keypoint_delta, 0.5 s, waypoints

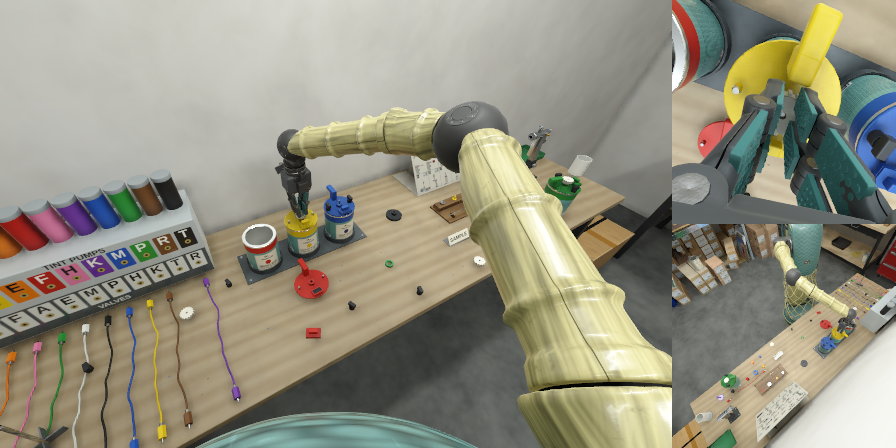R -122 630 749, 0 100 1, 84 0 55, 13. Base. Camera 817, 0 68 73, 100 0 0

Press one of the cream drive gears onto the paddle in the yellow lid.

R501485499467500477534501521 B500500500
